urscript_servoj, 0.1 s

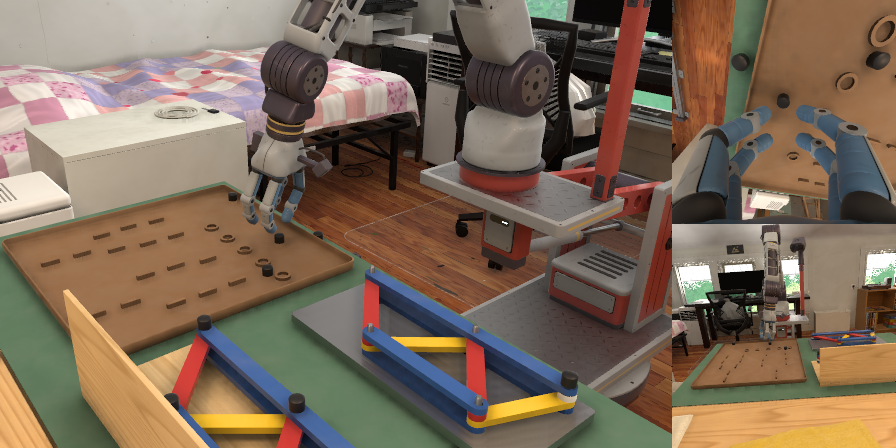R joints 3 28 116 -21 32 -8, 821 -71 49, 8 -19 -98, 92 38 0, 27, tips 18 -21 147, 18 22 147, -18 22 146, -18 -22 147. Torso joints 291. Base. Camera 1381 802 508, -57 -71 -42, -78 62 1
servoj([0.0459, 0.4925, 2.0270, -0.3642, 0.5616, -0.1323])
rq_move(200)
set_thumb([0.018, -0.021, 0.147])
set_index([0.018, 0.022, 0.147])
set_middle([-0.018, 0.022, 0.146])
set_ring([-0.018, -0.022, 0.147])
set_torso([0.291])
set_base([0.000, 0.000, 0.0000])

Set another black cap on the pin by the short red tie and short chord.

servoj([0.0476, 0.5058, 2.0327, -0.3753, 0.5434, -0.1206])
set_thumb([0.018, -0.022, 0.146])
set_middle([-0.018, 0.021, 0.146])
